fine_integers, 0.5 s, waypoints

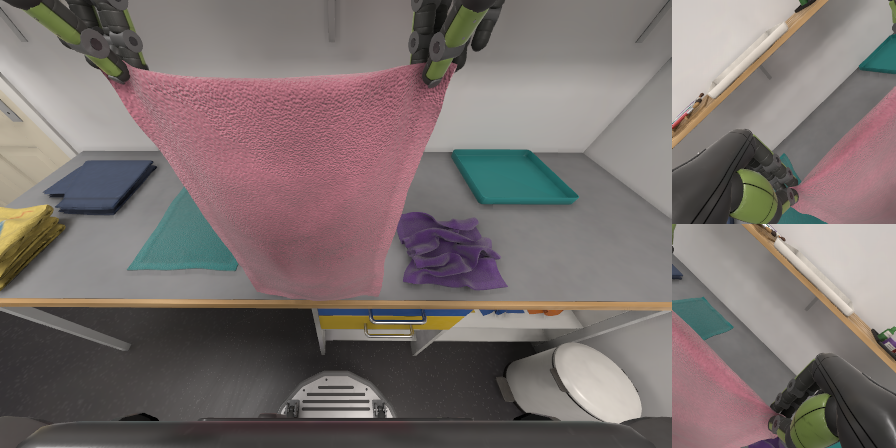R 321 -75 1297, 14 3 -99, 97 20 14, 1, tips 16 33 124, 21 48 125, 4 49 126, -13 47 122, -28 49 109. L 321 175 1298, 14 -4 -99, -97 21 -15, 0, tips 16 -37 124, 22 -50 125, 4 -49 126, -12 -47 122, -27 -50 110. Base. Head 0 49. Camera 99 1 1345, 66 0 -75, 0 -100 0
32147,-7465,129714,19192,23669,1722,52,1571,3289,12386,2105,4819,12497,417,4864,12574,-1286,4681,12193,-2762,4876,10931,32089,17503,129794,-19109,23750,-1817,0,1561,-3708,12382,2157,-4954,12541,417,-4872,12590,-1247,-4719,12168,-2720,-4952,10961,0,0,0,-5,8494

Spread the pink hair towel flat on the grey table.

32145,-7467,129724,19193,23677,1725,0,2082,7623,9979,1804,2297,11120,546,3482,11771,-1287,4677,12194,-2749,4952,10930,32088,17517,129804,-19109,23748,-1815,0,2135,-8037,9792,1750,-2357,11112,527,-3396,11735,-1246,-4790,12166,-2708,-5041,10960,-19,-63,0,7,8494
